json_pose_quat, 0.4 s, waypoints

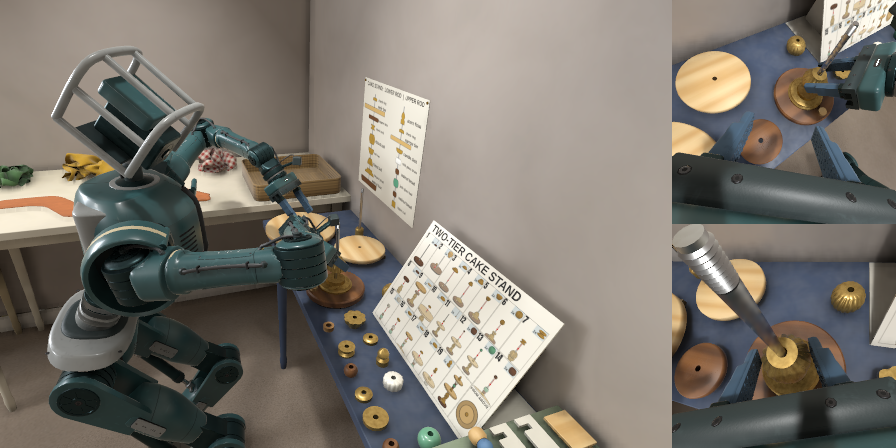R 503 28 104, 62 33 -71, 46 -89 -1, 57. L 430 173 192, 51 -44 -74, -64 -77 2, 70. Base. Camera 230 -950 735, 24 86 -45, 97 -24 4
{"right": {"position": [0.503, 0.028, 0.104], "rotation": [0.096, -0.898, -0.219, -0.369], "gripper": 0.057}, "left": {"position": [0.430, 0.173, 0.192], "rotation": [0.130, 0.878, -0.315, 0.335], "gripper": 0.070}, "base": [0.000, 0.000, 0.000]}

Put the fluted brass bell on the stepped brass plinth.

{"right": {"position": [0.502, 0.027, 0.069], "gripper": 0.044}}
